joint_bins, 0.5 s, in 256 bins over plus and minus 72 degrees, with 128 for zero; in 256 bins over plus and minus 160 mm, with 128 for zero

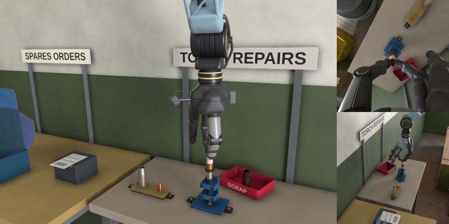R joints 2 40 24 104 -24 40 -23, 702 194 170, 0 -1 -100, 52 85 0, 4, tips 0 -15 175, 30 95 177, 0 12 177, -30 95 176. Torso joints 499. Camera 204 -315 456, 57 79 -25, 81 -59 -3

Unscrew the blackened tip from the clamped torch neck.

144 135 151 128 105 135 51 0 128 128 128 128 128 128 128 128 128 128 128 128 128
